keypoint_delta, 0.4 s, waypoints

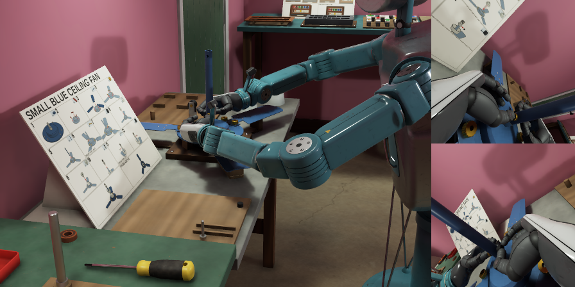R -25 514 1577, -25 10 -96, -95 15 27, 2, tips 16 34 106, 18 57 108, 7 45 62. L -51 516 1539, 25 -4 97, 91 -34 -25, 18, tips 15 -30 124, 24 -63 125, 6 -63 126. Base. Camera 616, -1 36 93, 100 2 0

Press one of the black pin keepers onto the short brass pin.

R502500486490501503498499502t504518490i505481488m500500501 L504501511496503501504499499t500498501i500500500m500501499 B500501500
